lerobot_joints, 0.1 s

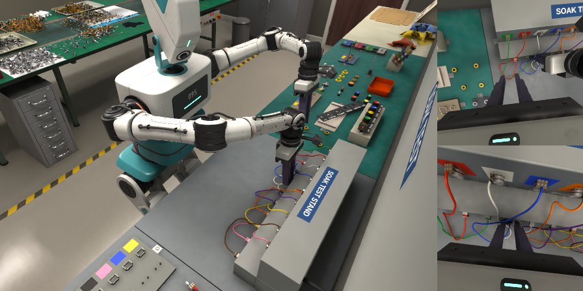R joints 102 -4 -108 66 102 -76 72, 521 62 44, 13 -1 -99, -7 -100 0, 24. L joints 113 53 -94 99 105 -89 44, 489 234 186, 16 -14 -98, -7 -99 13, 28. Torso joints 270. Base. Camera 674 -700 820, -39 65 -65, 85 52 2
{"right_j1.pos": 102.2, "right_j2.pos": -4.3, "right_j3.pos": -107.7, "right_j4.pos": 65.9, "right_j5.pos": 101.7, "right_j6.pos": -76.1, "right_j7.pos": 71.8, "right_grip.pos": 19, "left_j1.pos": 113.2, "left_j2.pos": 52.7, "left_j3.pos": -94.4, "left_j4.pos": 99.5, "left_j5.pos": 105.1, "left_j6.pos": -89.2, "left_j7.pos": 44.1, "left_grip.pos": 22, "t1.pos": 270.1, "forward.pos": 0.0, "left.pos": 0.0, "turn_left.pos": 0.0}

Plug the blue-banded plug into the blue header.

{"right_j1.pos": 103.3, "right_j2.pos": -4.0, "right_j3.pos": -107.0, "right_j4.pos": 66.6, "right_j5.pos": 102.0, "right_j6.pos": -77.0, "right_j7.pos": 72.2, "right_grip.pos": 19, "left_j1.pos": 113.3, "left_j2.pos": 52.7, "left_j3.pos": -94.4, "left_j4.pos": 99.5, "left_j5.pos": 105.1, "left_j6.pos": -89.2, "left_j7.pos": 44.2, "left_grip.pos": 22, "t1.pos": 270.2, "forward.pos": -0.3, "left.pos": 0.0, "turn_left.pos": 0.0}
